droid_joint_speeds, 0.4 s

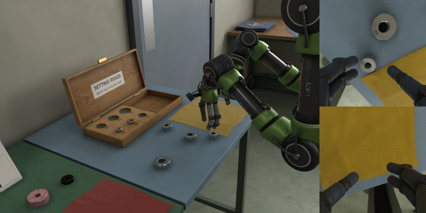R joints -13 -6 134 36 -103 134, 385 -87 83, 0 0 -100, -26 -97 0, 44, tips 0 -31 145, 12 30 147, -12 31 147. L joints -14 -10 135 16 -88 159, 401 111 69, 0 0 -100, 77 -64 0, 46, tips 0 32 146, 12 -31 147, -12 -31 147. Torso joints 582. Base. Camera -41 1047 625, 52 -74 -43, -83 -55 -6

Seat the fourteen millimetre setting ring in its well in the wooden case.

[0.00, 0.00, 0.00, 0.00, 0.00, 0.00, 0.65, 0.000, 0.000, 0.000, 0.000, 0.000, 0.000, 0.000, 0.000, 0.000, -0.05, -0.09, -0.05, -0.02, 0.15, 0.00, 0.63, 0.000, 0.000, 0.000, 0.000, 0.000, 0.000, 0.000, 0.000, 0.000, 0.000, 0.000, 0.000, 0.000]
